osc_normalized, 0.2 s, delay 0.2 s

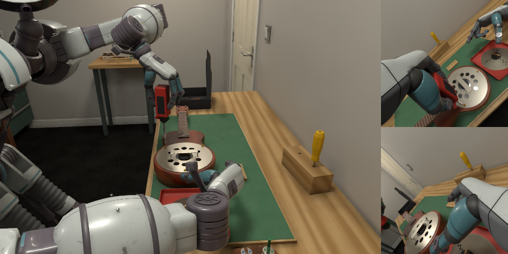R 673 -243 150, -40 85 -34, 91 42 0, 80, tips 21 -11 152, 21 126 154, 9 54 93. L 531 8 257, -2 0 -100, -98 20 2, 36, tips 20 -26 153, 29 -82 155, 7 -84 154. Base. Camera 641 -881 585, -2 90 -43, 100 1 -2

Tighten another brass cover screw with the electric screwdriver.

[0.000, 0.000, 0.000, 0.000, 0.000, 0.000, -0.34, 0.000, 0.000, 0.000, 0.000, 0.000, 0.000, 0.000, 0.000, 0.000, 0.000, 0.000, 0.000, 0.000, 0.000, 0.000, 0.65, 0.000, 0.000, 0.000, 0.000, 0.000, 0.000, -0.007, -0.007, -0.004, 0.000, 0.000, 0.000]
